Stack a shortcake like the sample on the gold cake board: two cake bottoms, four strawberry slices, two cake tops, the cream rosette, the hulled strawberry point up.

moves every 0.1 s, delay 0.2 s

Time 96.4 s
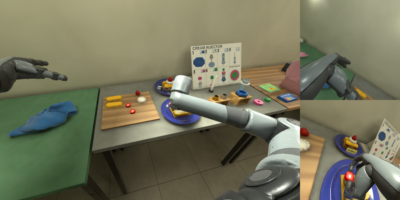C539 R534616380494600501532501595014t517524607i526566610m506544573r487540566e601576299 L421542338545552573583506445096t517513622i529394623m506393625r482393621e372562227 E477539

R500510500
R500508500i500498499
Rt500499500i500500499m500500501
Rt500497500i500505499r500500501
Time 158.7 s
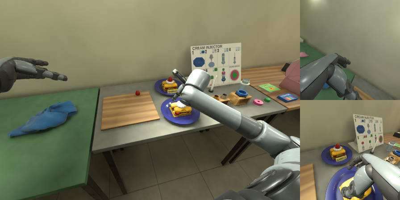C539 R535600382459589523561508579034t517511623i527580625m506544575r487540567e602586293 L421542338545552573583506445096t517513622i529394623m506393625r482393621e372562227 E477539

R458499525501498501500t500503500i499495499
R458501525t500501500i500499500
R458503525500498501500t500503500i500496500
R458505525t500501500i500502500
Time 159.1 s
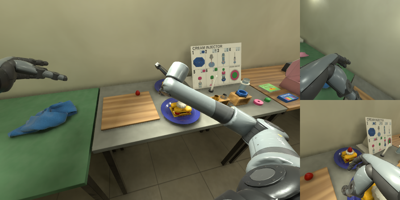C539 R516598393458588521559508581029t517515623i526577625m506544575r487540567e588585308 L421542338545552573583506445096t517513622i529394623m506393625r482393621e373562227 E477539

R458507524501498500500i500502500
R460509523t500499500
R468509519501499501500
R476509514
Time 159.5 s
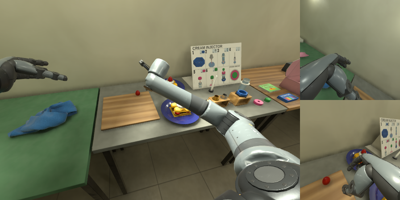C539 R498600404458588520556508582027t517516623i526576625m506544575r487540567e571585319 L421542338545552573583506445096t517513622i529394623m506393625r482393621e373562227 E477539

R488506507e489498504
R497502502
R501500500
hold
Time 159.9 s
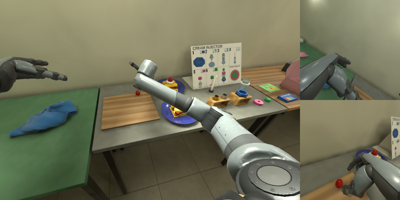C539 R487603411457588520555508583028t517515623i526577625m506544575r487540567e560584323 L421542338545552573583506445096t517513622i529394623m506393625r482393621e373562227 E477539

hold
hold
R490505504
R482512508
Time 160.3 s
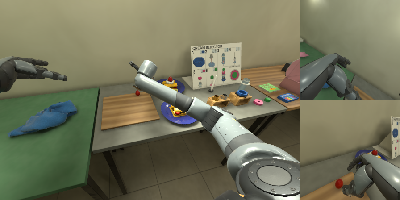C539 R487603411457588520555508583028t517515623i526577625m506544575r487540567e560584323 L421542338545552573583506445096t517513622i529394623m506393625r482393621e373562227 E477539

R483522507
R489529504
R496528502
R500520501
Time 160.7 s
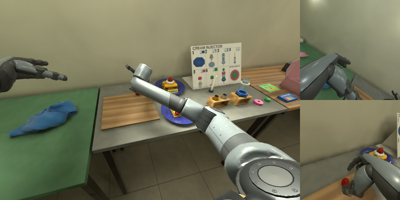C539 R481610413457588520555508583028t517515623i526577625m506544575r487540567e555585323 L421542338545552573583506445096t517513622i529394623m506393625r482393621e373562227 E477539

R500514500
R500510499
R500505499
hold
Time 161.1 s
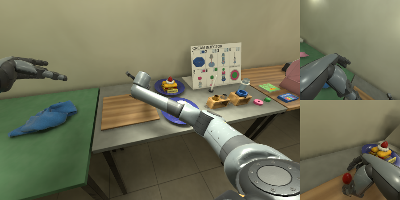C539 R480619414457588520555508583028t517515623i526577625m506544575r487540567e553589322 L421542338545552573583506445096t517513622i529394623m506393625r482393621e372562227 E477539

hold
Rt500503500i500498500
Rt500509500i499492500
Rt500512500i499489500
Rt500503500i500498500m500500499
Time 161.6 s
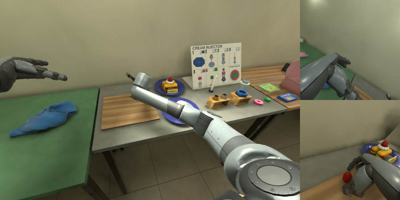C539 R480620414457588520555508583024t517518623i526574625m506544575r487540567e553589321 L421542338545552573583506445096t517513622i529394623m506393625r482393621e373562227 E477539

Rt500502500i500498500m500500498r500500498
Ri500498500m500501500r500499500
Rt501502500i500495500m500500499r500500499
Rt500501500i500499500m500500501r500500501
Ri500499500
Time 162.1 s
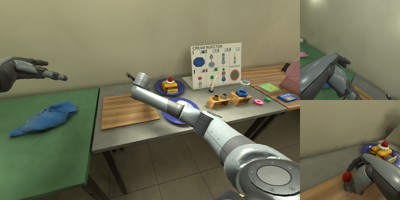C539 R480619414457588520555508583015t517524624i525568625m506544574r487540566e553589321 L421542338545552573583506445096t517513622i529394623m506393625r482393621e373562227 E477539

R500499500t500503499i500497499m500500499r500500499
R500496500t500504499m500500497r500500498
R500487500r500500497e502493503
R500478500m500500498
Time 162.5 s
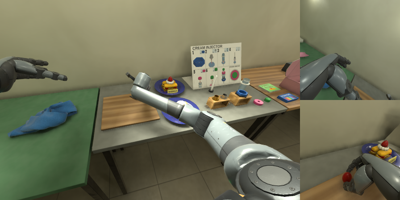C539 R480619414457588520555508583014t517525623i525567625m506544574r487540566e553589321 L421542338545552573583506445096t517513622i529394623m506393625r482393621e373562227 E477539

R500475500t501503500m500500498r500501498
R500478499
R500487500
R500496500
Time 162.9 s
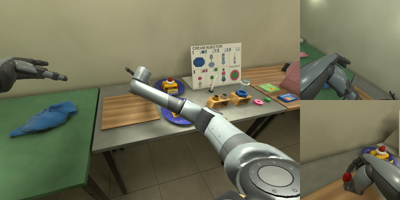C539 R480609414457588520555508583014t517525623i525567625m506544570r487541562e554585323 L421542338545552573583506445096t517513622i529394623m506393625r482393621e373562227 E477539

hold
hold
R510492494
R520483488
R530479483500501500500
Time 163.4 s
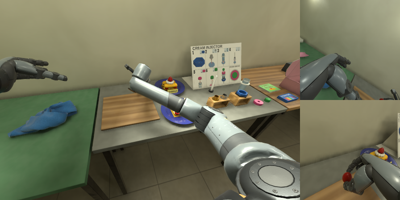C539 R480608413457588520555508583014t517525623i525567625m506544570r487541562e554585323 L421542338545552573583506445096t517513622i529394623m506393625r482393621e373562227 E477539

R537479479e537498491
R540481476499501500500e540497488
R541485475499501500500e539498485
R542489475499502500500
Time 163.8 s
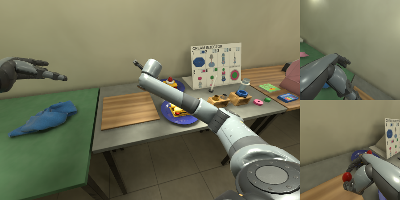C539 R494599406457588521557508582014t517525623i525567625m506544570r487541562e566585321 L421542338545552573583506445096t517513622i529394623m506393625r482393621e373562227 E477539

R543492475
R543495475500501500500
R544498475500502499500
R544501475
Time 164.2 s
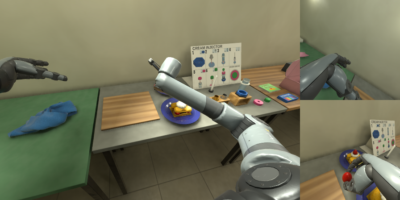C539 R515594393457587523559508581014t517525623i525567625m506544570r487541562e588585309 L421542338545552573583506445096t517513622i529394623m506393625r482393621e373562227 E477539

R543503475499501500500
R542507475499501500500e532498461
R541509477
R533509481500501500500
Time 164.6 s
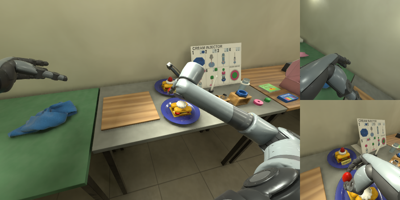C539 R532595383458588523560508580014t517525623i525567625m506544570r487541562e599585298 L421542338545552573583506445096t517513622i529394623m506393625r482393621e373562227 E477539

R523508486
R512505493
hold
hold
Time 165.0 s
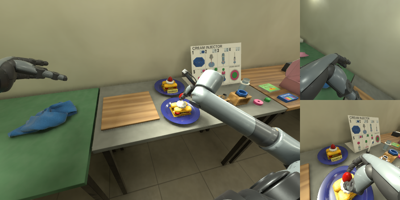C539 R545598376458588524561508579014t517525623i525567625m506544570r487541562e608586281 L421542338545552573583506445096t517513622i529394623m506393625r482393621e372562227 E477539

hold
R501511501
R501521502
R500520502
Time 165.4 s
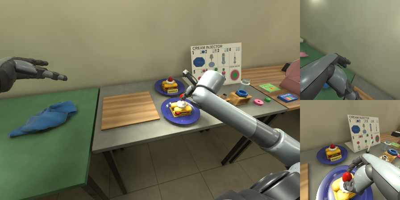C539 R545599376458588524561508579014t517525623i525567625m506544570r487541562e608586281 L421542338545552573583506445096t517513622i529394623m506393625r482393621e373562227 E477539

R500513501t500502500
R500506500t500501500i500499500
Rt500499500i500501500
Rt500499500i500502500
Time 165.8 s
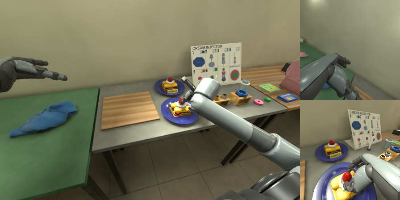C539 R545607376458588523561508579014t517525624i525567625m506544570r487541562e608589279 L421542338545552573583506445096t517513622i529394623m506393625r482393621e373562227 E477539

R500500500t500498500i500502500
Rt500497500i500503500
Rt500494500i500506500m500500501r500500501
Rm500500503r500499502
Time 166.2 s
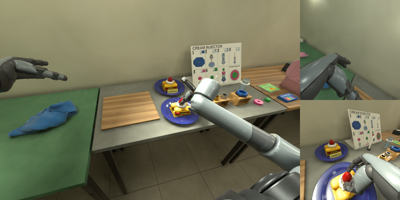C539 R545607376458588524561508579016t517523624i526569625m506544570r487541562e607589279 L421542338545552573583506445096t517513622i529394623m506393625r482393621e373562227 E477539

Rm500500504r500499503
Rr500499503
Ri500501500m500500502
hold
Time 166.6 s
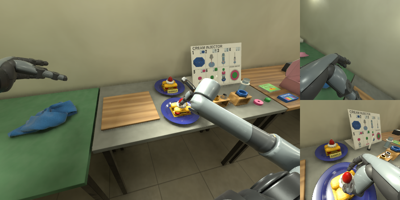C539 R545607376458588524561508579024t516518624i526574625m506544573r487540565e608589279 L421542338545552573583506445096t517513622i529394623m506393625r482393621e373562227 E477539

Rr500500501
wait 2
R500491500e502494503
R501481499t500497500i500503500
R505471497t501491500i501508500
R511466495t500486500i501513500
